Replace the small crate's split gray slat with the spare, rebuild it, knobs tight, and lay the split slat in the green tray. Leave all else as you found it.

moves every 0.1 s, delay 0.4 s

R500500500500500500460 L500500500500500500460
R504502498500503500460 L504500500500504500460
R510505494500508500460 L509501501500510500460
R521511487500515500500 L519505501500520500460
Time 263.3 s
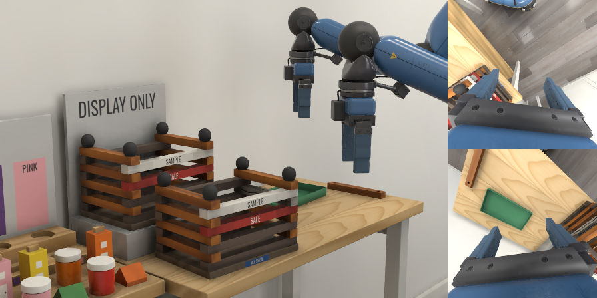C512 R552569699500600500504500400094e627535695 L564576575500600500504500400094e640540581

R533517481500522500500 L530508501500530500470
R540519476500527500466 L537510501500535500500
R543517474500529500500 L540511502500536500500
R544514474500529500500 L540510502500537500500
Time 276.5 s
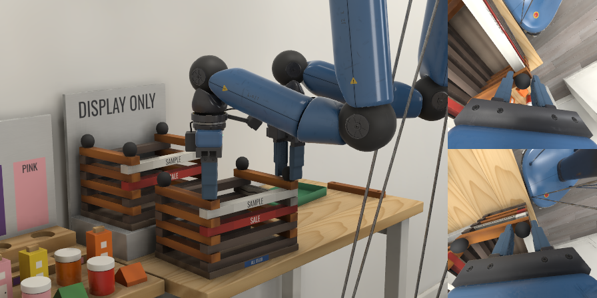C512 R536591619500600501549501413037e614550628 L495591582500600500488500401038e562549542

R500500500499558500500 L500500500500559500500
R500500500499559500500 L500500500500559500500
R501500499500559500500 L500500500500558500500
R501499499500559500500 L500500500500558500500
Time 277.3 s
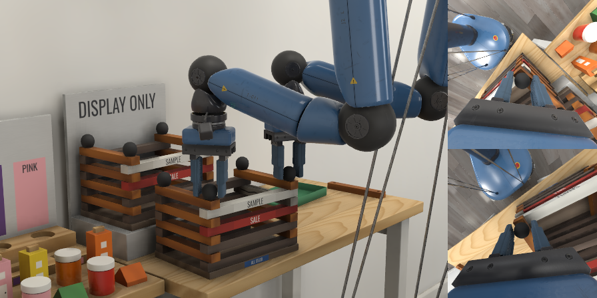C512 R536591619500600500404500471037e614550628 L495591582500600500406500533038e562549542

R500500500500554500500 L500500500500554500500
R500500500500547500462 L501500500500547500462
R500500500500534500500 L500500500500533500500
R500499500500520500500 L500499500501520500500
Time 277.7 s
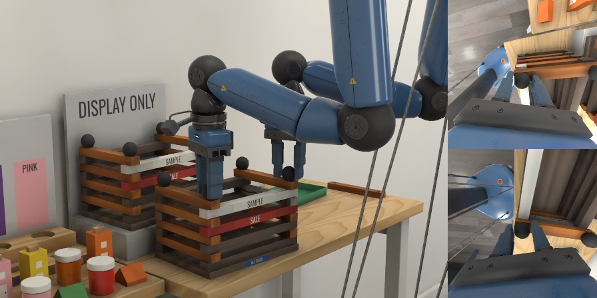C512 R536591619500600500417500556037e614550628 L495591582501600500467500595038e562549542

R500499500500509500500 L500499500501509500500
R500500500500503500500 L500500500500503500500
hold
hold
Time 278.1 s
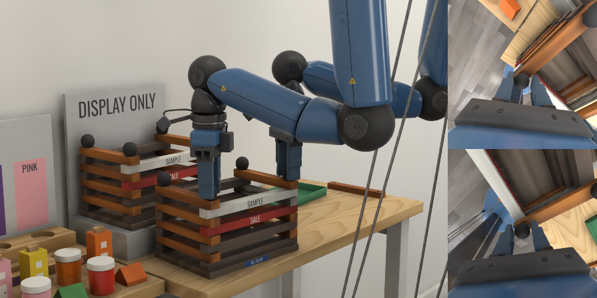C512 R536591619500600500465500594037e614550628 L495591582501600500527500596031e562549542

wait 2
R500500500500485500500 L501500500500485500500
R500500500500469500500 L500499500500468500500
R500500500500455500500 L500499500500455500500
R500500500500446500500 L500499500499446500500
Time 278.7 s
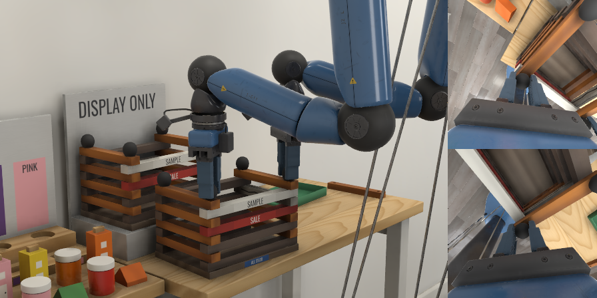C512 R536591619500600500470500595028e614550628 L495591582501600500533500595028e562549542

R500500501500443500500 L500499500499443500500
R500500501500442500500 L500499500500442500500
R500500501500442500500 L500499500499442500500
R499500501500442500500 L500499500499442500500
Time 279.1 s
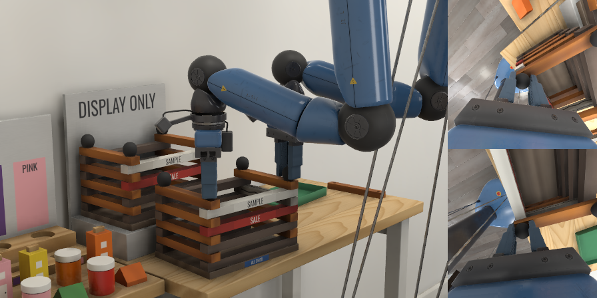C512 R536591619500600500433500575028e614550628 L495591582500600501491500600028e562549542

R499500501500442500500 L500499500500442500500
R499500501500442500500 L500499500500442500500
R498500500500442500500 L500499500500442500500
R498500500500442500500 L500499500500441500500
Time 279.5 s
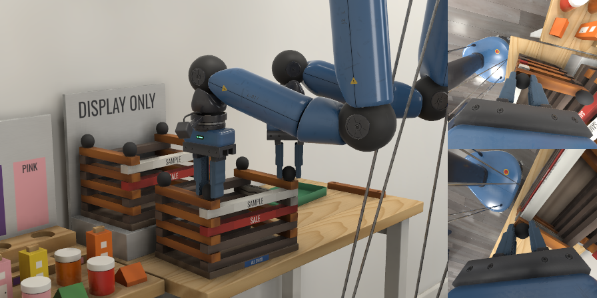C512 R537591619500600500400500496028e614550628 L495591582500600500417500556028e562549542

R498500500500441500500 L500499500500441500500
R498500500500441501500 L500499500500442500500
R497500499500441501500 L500499500500442500500
R497500499500442500500 L500499500500442500500
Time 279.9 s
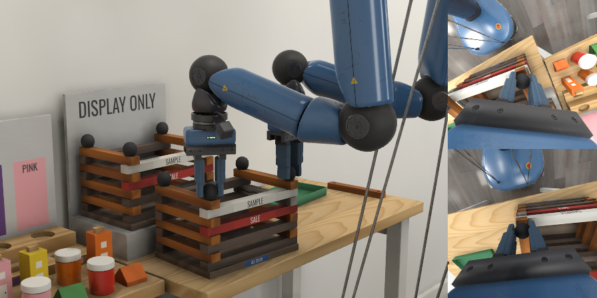C512 R537591619501600500439501421028e614550628 L495591582500600500404500472028e562549542

R497500499500442500500 L500499500500442500500
R497500498499441501500 L500499500500441500500
R498500498499441501500 L500499500500441500500
R498500498499441501500 L500499500500442500500
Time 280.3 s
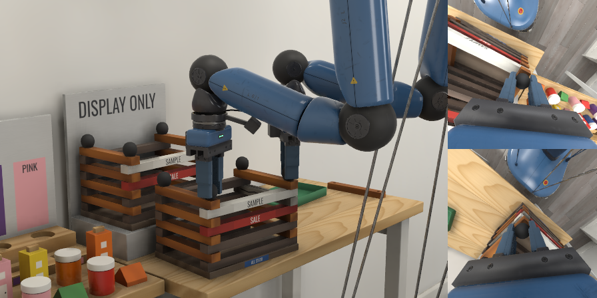C512 R537591620500600501524501403028e614550628 L495591582500600500461500408028e562549542

R498500498499442500500 L500499500500442500500
R499500497499442500500 L500499500500441500500
R499500497499441500500 L500499500500441500500
R499500498499441500500 L500499500500442500500
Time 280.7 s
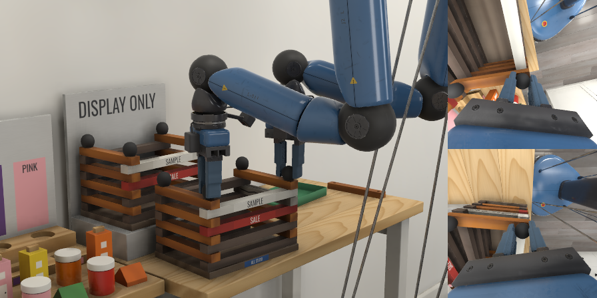C512 R537591620500600501585500447028e614550628 L495591582500600500537500407028e562549542

R500500498499442500500 L501499500500442500500
R500500498500444500500 L501499500500443500500
R500500498500451500500 L501499500500451500500
R500500499499463500510 L501499500500464500510
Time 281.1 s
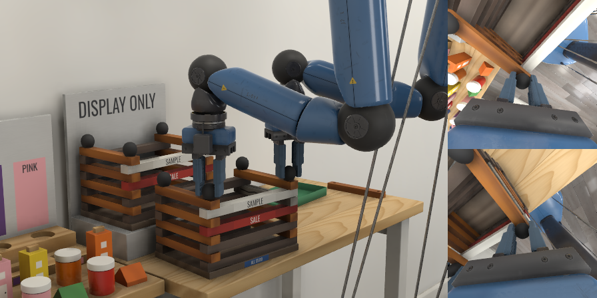C512 R537591620500600501595500533028e614550628 L495591582500600500596500471028e562549542

R501500499500485500500 L501499500500486500500
R501500499500507500500 L501499500500507500500
R500500500499527500500 L501499500500527500500
R500499500500542500500 L501499500500541500500
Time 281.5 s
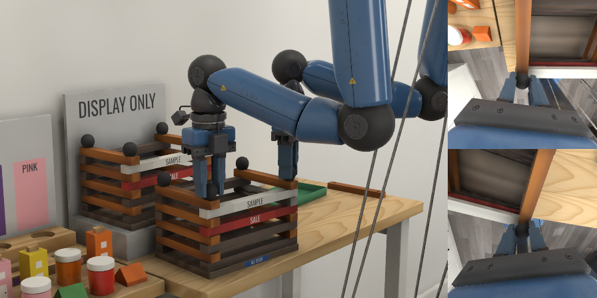C512 R536591620500600500530500596028e614550628 L495591582500600500580500560028e562549542

R500499500500551500500 L500500500500551500500
R500500500500556500500 L500500500500556500500
R500500500500559500500 L500500500500559500500
R500500500500559500500 L500500500500559500500
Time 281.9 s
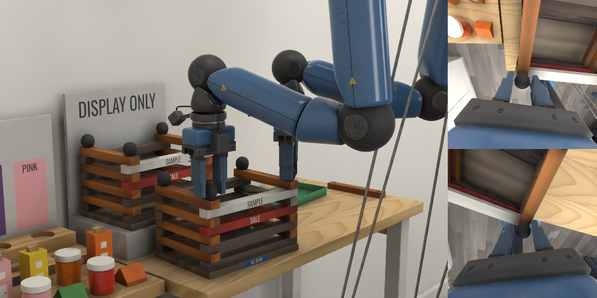C512 R536591619500600500534500594038e614550628 L495591582500600500583500555038e562549542

R501500500500559500500 L500500500500559500500
R501500500500559500500 L500500500500559500500
R500499500500559500500 L500500500500559500500
R500499500500559500500 L500500500500559500500
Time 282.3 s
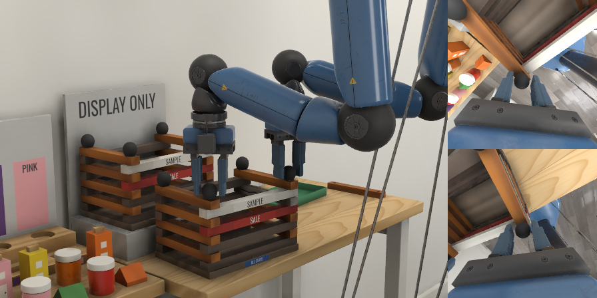C512 R536591619500600500592500539038e614550628 L495591582500600500597500476038e562549542

R500500500500558500500 L500500500500558500500
R500500500500558500500 L500499500500558500500
R500500500500559500500 L500499500500559500500
R500500500500559500500 L500500500500559500500
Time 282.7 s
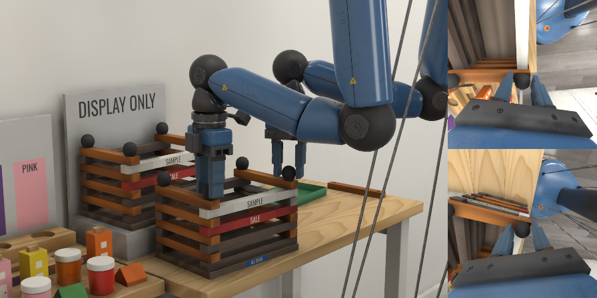C512 R537591619500600500592500462038e614550628 L495591582500600500552500414038e562549542

R501500500500559500500 L500500500500559500500
R501500500499559500500 L500500500500559500500
R500500500499558500500 L500500500500558500500
R500499500500559500500 L500500500500559500500
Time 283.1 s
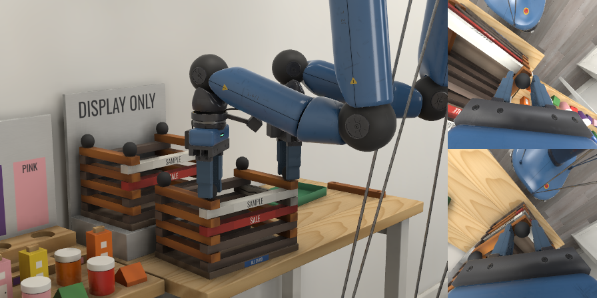C512 R536591619500600501518501402038e614550628 L495591582499600500456500410038e562549542

R500499500500559500500 L500499500500559500500
R500500500500558500500 L500499500500559500500
R500500500500559500500 L500500500500559500500
R500500500500559500500 L500500500500558500500
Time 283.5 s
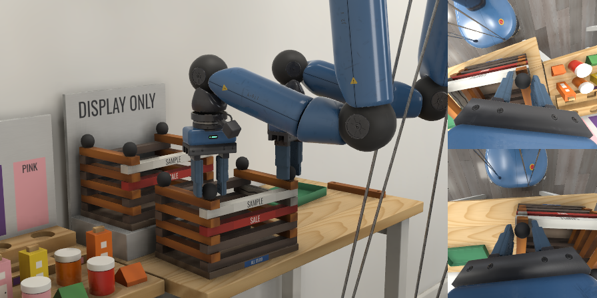C512 R537591619500600500434500425038e614550628 L495591582500600501402500478038e562549542

R501500500500559500500 L500500499500558501500
R501500500500558500500 L500500499500558501500
R500499499500553500500 L501500500500554500500
R500499499500547500461 L501499500500547500462
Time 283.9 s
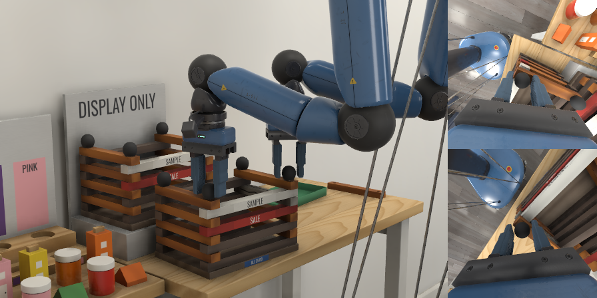C512 R537591619500600500400500493038e614550628 L495591582500600501416500554038e562549542

R500500500500534500500 L500500500500534500500
R500500500500520500500 L500500500500520500500
R500500500500509500500 L500500500500509500500
hold
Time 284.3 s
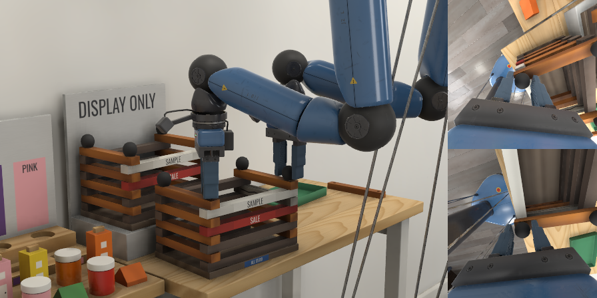C512 R537591619500600500438500579038e614550628 L495591582500600500497500600038e562549542

hold
hold
hold
R500500500500485500500 L500500501500485500500
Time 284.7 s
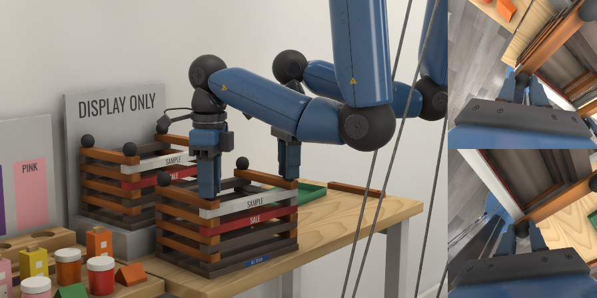C512 R537591619500600500470500595029e614550628 L495591581500600500532500595029e562549542

R500500500500469500500 L500500501500469500500
R500500500500456500500 L500499501500456500500
R500500500500446500500 L500499501500446500500
R500500500500442500500 L500499500500442500500
R500500500500442500500 L500499500500441500500
